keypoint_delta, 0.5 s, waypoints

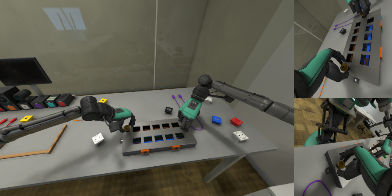R 196 409 304, 0 100 0, -71 0 -71, 33, tips 15 23 124, 24 71 126, 6 70 125, -10 41 66, -22 39 59. L -105 411 298, 1 100 0, -67 0 -74, 33, tips 15 -23 124, 24 -71 125, 6 -71 125, -10 -40 66, -21 -39 59. Base. Head 5 29. Camera 1281, -1 61 79, 100 1 0

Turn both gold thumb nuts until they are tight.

R500500500492500492508500508t500505500i500493500m500494500r500500499l500500500 L500499500544501499458501503t500494500i500505500m500505500r500500499l500500500 B500500500
